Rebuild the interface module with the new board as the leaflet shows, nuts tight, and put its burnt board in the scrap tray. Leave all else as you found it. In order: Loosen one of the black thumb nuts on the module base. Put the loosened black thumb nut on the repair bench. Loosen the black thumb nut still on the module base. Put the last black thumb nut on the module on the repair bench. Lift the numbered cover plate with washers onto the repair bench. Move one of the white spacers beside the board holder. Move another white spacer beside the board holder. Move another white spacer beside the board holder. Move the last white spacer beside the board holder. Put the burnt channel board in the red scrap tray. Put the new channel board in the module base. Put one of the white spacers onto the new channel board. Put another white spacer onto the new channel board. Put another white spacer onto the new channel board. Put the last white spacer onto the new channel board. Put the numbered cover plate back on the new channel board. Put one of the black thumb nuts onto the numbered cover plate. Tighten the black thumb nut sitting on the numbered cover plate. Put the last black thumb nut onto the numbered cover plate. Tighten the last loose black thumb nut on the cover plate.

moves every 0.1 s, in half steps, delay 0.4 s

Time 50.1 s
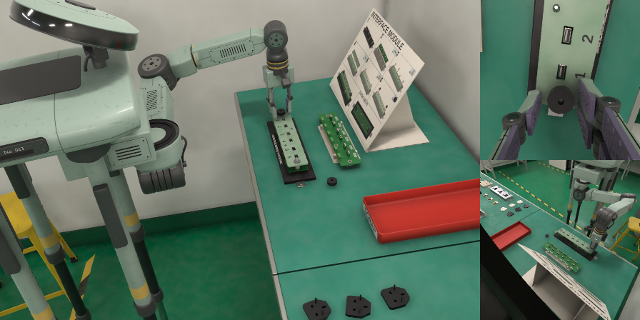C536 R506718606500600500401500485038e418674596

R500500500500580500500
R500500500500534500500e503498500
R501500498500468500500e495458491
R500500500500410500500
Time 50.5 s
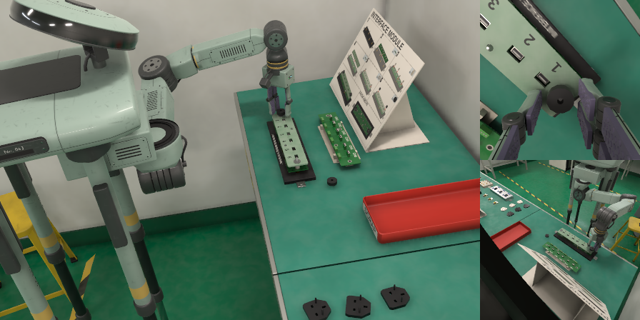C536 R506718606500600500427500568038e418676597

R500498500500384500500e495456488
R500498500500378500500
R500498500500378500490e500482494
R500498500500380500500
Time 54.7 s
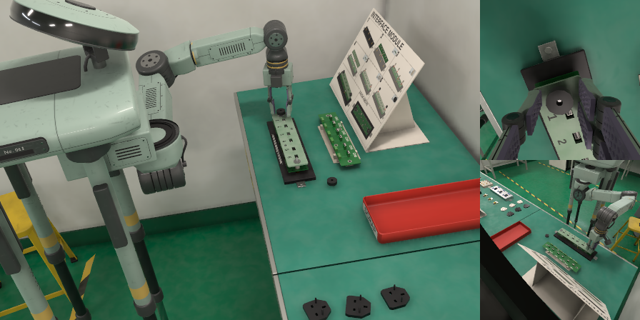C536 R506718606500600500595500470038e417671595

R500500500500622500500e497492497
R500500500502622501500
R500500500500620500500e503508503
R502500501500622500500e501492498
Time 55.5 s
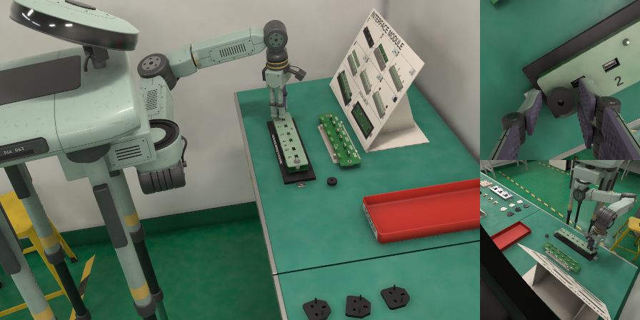C536 R506718606500600500450500413038e418674596

R498498499500620500500
R498500499500618500500e500502500
R501502498500622500500e497492497
R500500500500614500481
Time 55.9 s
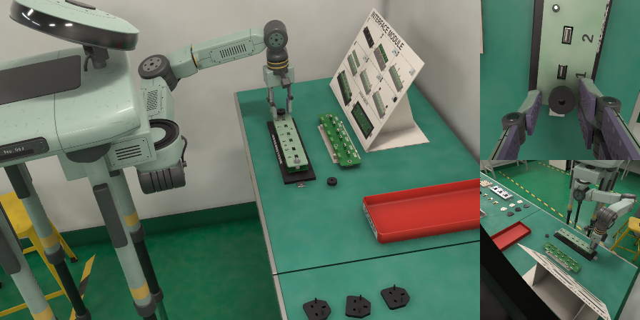C536 R506718606500600500401500486038e418673596

R500498500500580500500
R500500500
R500500500500466500500
R500500500500410500500
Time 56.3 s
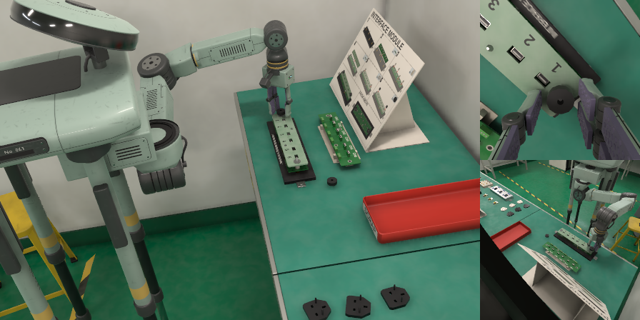C536 R506718606500600500427500569038e418673596

R500500500500384500500
R500500500500380500500
R501500498500380500490
R501500498500378500500
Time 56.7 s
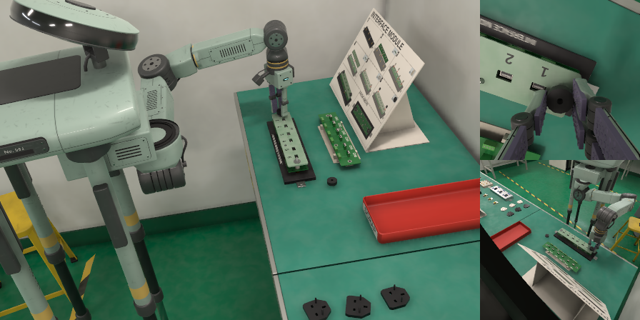C536 R506718606500600500446500584026e418673596

R503500500500380500500e497464487
R503500500500380500500
R503500500500380500500e500492497
R503500500501380498500
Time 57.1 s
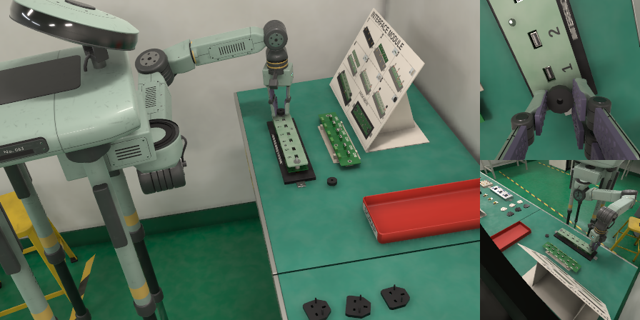C536 R506718606500600500401500512026e417668595

R503500500501378498500e500506503
R504500501501380498500e500506503
R504500501501378498500
R504500501501378498500e500500500
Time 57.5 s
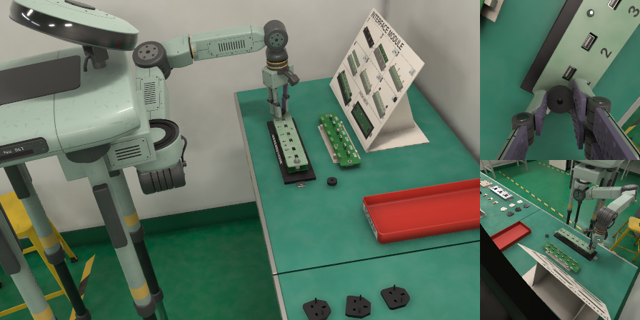C536 R506718606499600500428500431025e417663593

R503500503501378498500
R503500503501380498500e500508503
R503500503501378498500
R503500503501378498500e502504501
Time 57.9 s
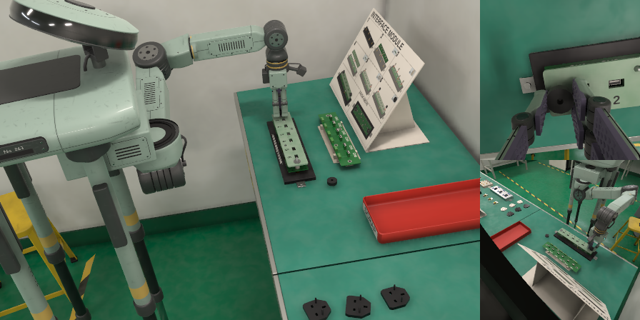C536 R506718606499600500509500400025e417662592

R503500503502380501500e502506501
R502500504500380500500e502502501
R502500504502378501500e502504501
R500500503502378501500
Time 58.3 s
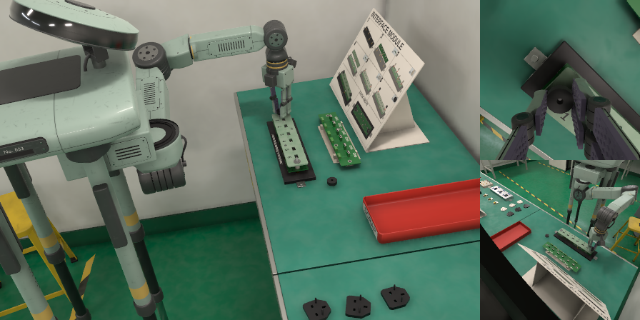C536 R506717605500600499584500445025e417662592

R500500503500378500500e500500500
R500500503500384500513e502502501
R500500503500420500500
R500500500500458500500
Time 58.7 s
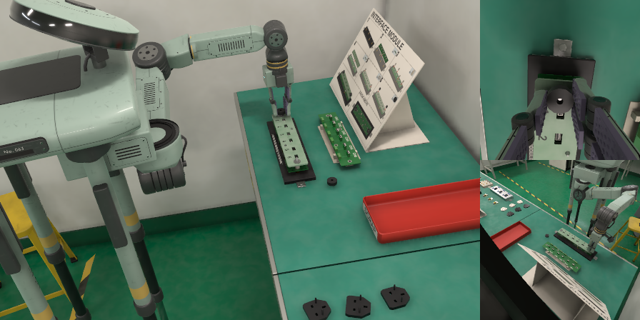C536 R506717605500600500595500530025e417663593

hold
R500500500500496500500
hold
hold
